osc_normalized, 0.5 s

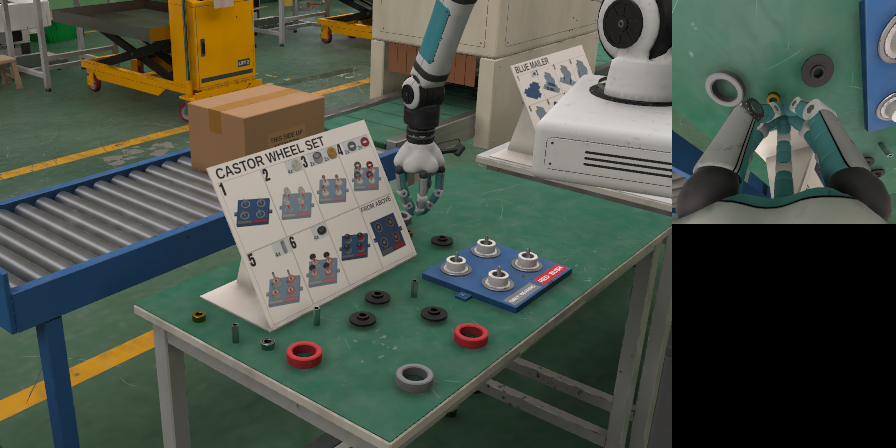R 503 -296 74, 0 0 -100, 6 100 0, 8, tips 0 -12 147, 12 -4 147, 8 11 147, -6 8 149, -13 -5 147. Base. Camera -46 1240 722, 40 -83 -39, -90 -44 1

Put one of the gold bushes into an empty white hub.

[0.117, -0.031, -0.102, 0.002, 0.004, -0.108, 0.57, 0.000, -0.056, -0.001, 0.055, -0.016, 0.000, 0.034, 0.041, 0.000, -0.029, 0.045, -0.006, -0.058, -0.018, -0.002, 0.000, 0.000, 0.000]
